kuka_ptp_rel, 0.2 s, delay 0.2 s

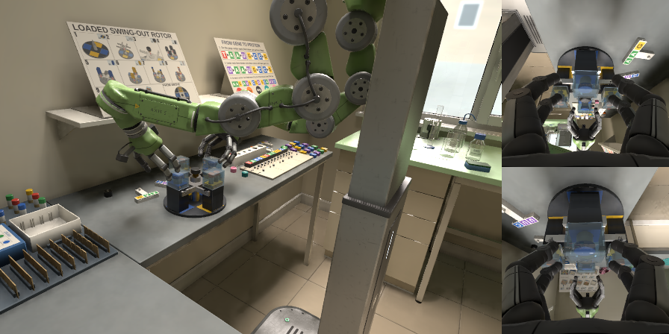R joints -10 -16 45 74 77 -113 -128, 449 31 147, 1 66 -75, -100 1 -1, 77, tips 19 -47 146, 18 46 146, -18 46 146, -18 -47 147. L joints 28 -20 79 38 85 -143 -145, 448 264 172, 0 -51 -86, 100 -1 1, 77, tips 18 47 146, 18 -46 146, -18 -47 147, -18 47 146. Torso joints 811. Base. Camera -255 838 527, 52 -78 -35, -82 -58 7

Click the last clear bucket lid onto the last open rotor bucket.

R: PTP_REL {A1 3.50, A2 2.84, A3 0.24, A4 -3.08, A5 2.69, A6 -3.43, A7 -0.53}
R: GRIP(77.5)
L: PTP_REL {A1 -0.06, A2 0.16, A3 -0.12, A4 -0.07, A5 -0.06, A6 0.06, A7 0.00}
L: GRIP(78.0)
